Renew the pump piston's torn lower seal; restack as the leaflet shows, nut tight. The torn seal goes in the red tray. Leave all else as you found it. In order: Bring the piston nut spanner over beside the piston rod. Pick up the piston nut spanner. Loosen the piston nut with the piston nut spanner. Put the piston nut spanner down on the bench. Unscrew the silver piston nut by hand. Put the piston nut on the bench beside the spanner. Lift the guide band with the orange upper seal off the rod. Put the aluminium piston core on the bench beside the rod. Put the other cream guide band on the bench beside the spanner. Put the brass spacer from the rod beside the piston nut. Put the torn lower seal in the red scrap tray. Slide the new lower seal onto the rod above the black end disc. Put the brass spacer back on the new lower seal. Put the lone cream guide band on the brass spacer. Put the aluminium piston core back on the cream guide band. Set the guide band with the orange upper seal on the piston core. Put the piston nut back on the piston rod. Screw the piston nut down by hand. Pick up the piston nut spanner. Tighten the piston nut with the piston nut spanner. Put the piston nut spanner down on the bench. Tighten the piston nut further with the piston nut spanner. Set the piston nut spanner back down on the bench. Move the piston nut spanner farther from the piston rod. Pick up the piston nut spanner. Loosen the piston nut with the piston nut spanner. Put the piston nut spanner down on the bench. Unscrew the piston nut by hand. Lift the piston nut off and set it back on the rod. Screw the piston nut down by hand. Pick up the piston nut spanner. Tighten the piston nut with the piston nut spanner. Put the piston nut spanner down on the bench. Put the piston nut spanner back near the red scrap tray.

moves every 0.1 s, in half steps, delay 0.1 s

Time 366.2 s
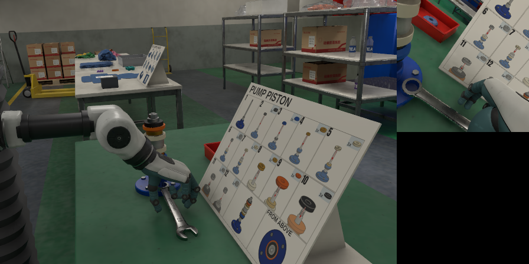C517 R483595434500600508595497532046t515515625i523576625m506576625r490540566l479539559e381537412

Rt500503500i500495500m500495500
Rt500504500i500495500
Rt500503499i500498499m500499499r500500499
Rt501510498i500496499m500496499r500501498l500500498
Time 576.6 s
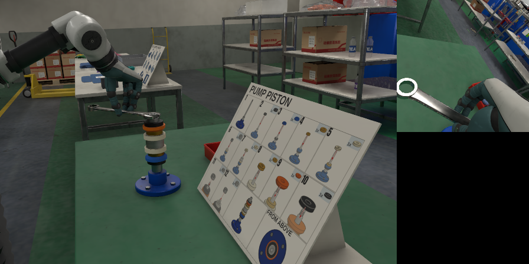C517 R449552483500600502554498584014t515530624i523559625m507560625r490543556l478542551e363525446

hold
hold
R506496509499506498500
R509496512497512499500
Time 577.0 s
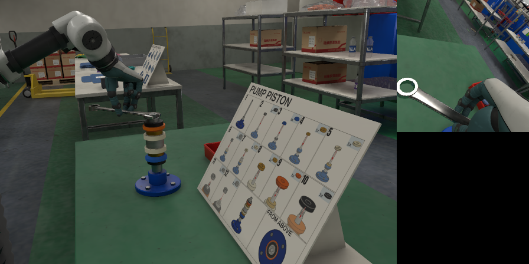C517 R450552483500600502554498584014t515530624i523559626m506560625r490543556l478542551e363525446

R512494515496516501500
R512494515496516501500
R509494512
R505494507499506498500
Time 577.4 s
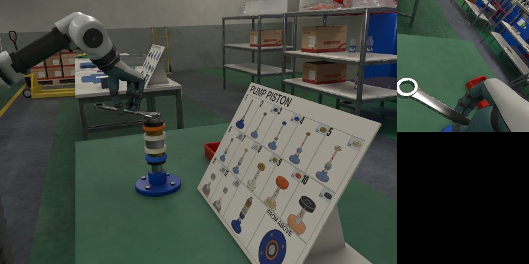C517 R451552485499600500562501578014t515530624i523559626m506560625r490543556l478542551e364527450

hold
hold
R507494506500506500500
R511494511500512500500t504532486
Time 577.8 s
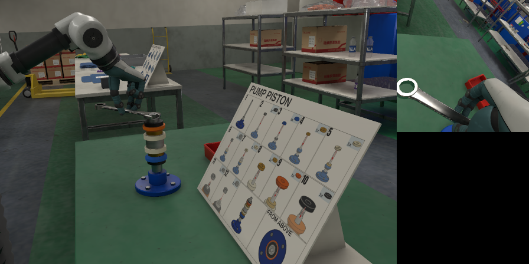C517 R451552485499600500563500577014t515530624i523559626m506560625r490543556l478542551e364527451

R513494512499516498500
R511494513499516498500t504532487
R510494509
R507494506
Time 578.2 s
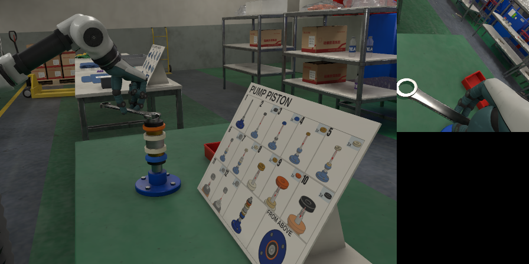C517 R453552487499600500570501571014t515530624i523558625m506560624r490543556l478542551e364528454

hold
hold
R507494506499508498500
R510494509499514498500
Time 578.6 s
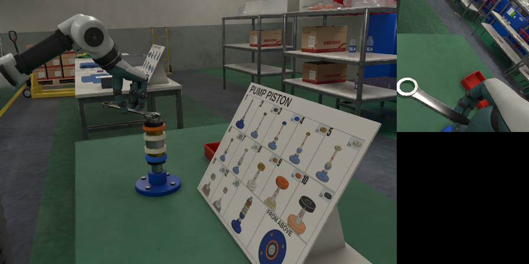C517 R453552487499600500572501570014t515530624i523558625m506560624r490543556l478542551e364529455

R513494512499518498500
R513494512501516497500
R512494508
R506494504500504500500
